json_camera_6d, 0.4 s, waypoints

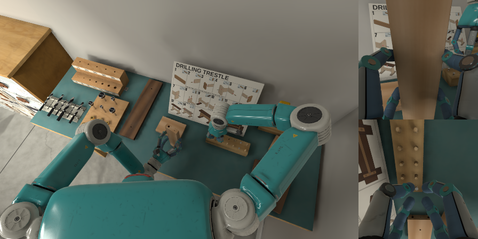R 173 73 969, 7 44 89, -92 37 -11, 20, tips 0 -17 123, 17 0 123, 0 17 123, -17 0 123. L -25 89 956, 58 -75 32, 53 5 -85, 79, tips 0 47 123, 45 0 123, 0 -46 123, -47 0 123. Base. Camera 1025, -7 -44 -90
{"right": {"position": [0.173, 0.073, 0.969], "rotation": [0.379, 0.817, -0.434, -0.923, 0.369, -0.111], "gripper": 0.020, "thumb": [0.000, -0.017, 0.123], "index": [0.017, 0.000, 0.123], "middle": [0.000, 0.017, 0.123], "ring": [-0.017, 0.000, 0.123]}, "left": {"position": [-0.025, 0.089, 0.956], "rotation": [-0.615, -0.663, -0.426, 0.529, 0.054, -0.847], "gripper": 0.079, "thumb": [0.000, 0.047, 0.123], "index": [0.045, 0.000, 0.123], "middle": [0.000, -0.046, 0.123], "ring": [-0.047, 0.000, 0.123]}, "base": [0.000, 0.000, 0.000]}

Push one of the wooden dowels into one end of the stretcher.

{"right": {"position": [0.178, 0.097, 1.026], "rotation": [0.379, 0.821, -0.427, -0.923, 0.370, -0.106], "gripper": 0.020, "thumb": [0.000, -0.016, 0.123], "index": [0.017, 0.000, 0.123], "middle": [0.000, 0.017, 0.124], "ring": [-0.017, 0.000, 0.123]}, "left": {"position": [-0.025, 0.088, 0.956], "rotation": [-0.615, -0.664, -0.426, 0.529, 0.054, -0.847], "gripper": 0.065, "thumb": [0.000, 0.002, 0.105], "index": [-0.015, -0.002, 0.084], "middle": [0.004, 0.014, 0.084], "ring": [0.011, -0.003, 0.090]}, "base": [0.000, 0.000, -0.001]}
